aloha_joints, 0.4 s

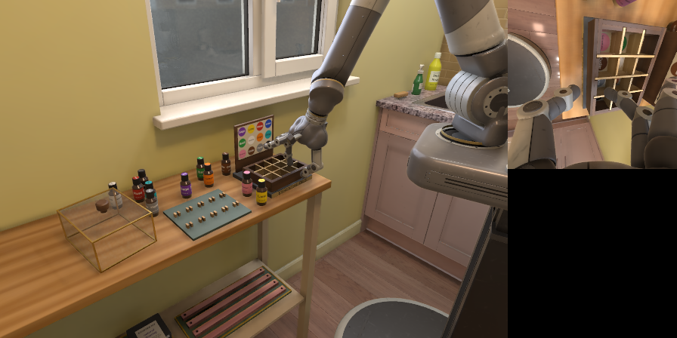R joints -35 22 -21 138 -16 7 43, 485 74 75, 30 -8 -95, 92 -23 31, 40, tips 0 -33 176, 30 118 162, 0 30 178, -30 125 157. Torso joints 818. Base. Camera 64 930 543, 51 -73 -45, -83 -56 -1
[-0.614, 0.391, -0.365, 2.405, -0.281, 0.114, 0.759, 0.26, 0.000, -0.033, 0.176, 0.030, 0.118, 0.162, 0.000, 0.030, 0.178, -0.030, 0.125, 0.157, 0.818, 0.000, 0.000, 0.000]

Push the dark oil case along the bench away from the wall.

[-0.601, 0.471, -0.354, 2.400, -0.249, 0.030, 0.785, 0.26, 0.000, -0.033, 0.176, 0.030, 0.124, 0.156, 0.000, 0.031, 0.178, -0.030, 0.125, 0.157, 0.818, 0.000, 0.000, 0.000]
